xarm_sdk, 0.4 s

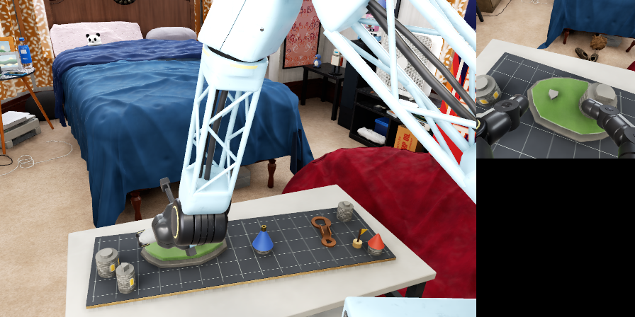R 533 540 136, 72 33 -61, 48 -87 9, 70, tips 0 -48 176, 30 124 157, 0 45 178, -30 124 157. Camera -225 386 706, 89 -1 -45, 0 -100 2
arm.set_servo_cartesian([533.5, 539.6, 135.7, 171.2, -52.2, 35.5])
arm.set_gripper_position(388)
arm.move_thumb(0.0, -47.7, 175.9)
arm.move_index(30.3, 124.4, 156.9)
arm.move_middle(0.0, 45.1, 177.9)
arm.move_ring(-30.3, 124.3, 156.9)

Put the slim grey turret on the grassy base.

arm.set_servo_cartesian([503.6, 575.0, 138.2, 173.8, -52.2, 16.1])
arm.set_gripper_position(390)
arm.move_thumb(0.0, -48.1, 175.9)
arm.move_index(30.3, 124.1, 157.0)
arm.move_ring(-30.3, 124.1, 157.0)
